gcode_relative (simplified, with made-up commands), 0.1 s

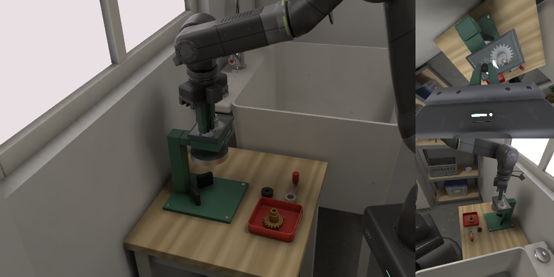R 535 -220 227, 1 0 -100, -76 -65 0, 14. Camera 544 700 761, -1 -85 -53, -100 5 -7

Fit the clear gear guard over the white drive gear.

G91 G1 X0.3 Y-0.2 Z-1.0 A0.0 B0.0 C0.0 S0.3
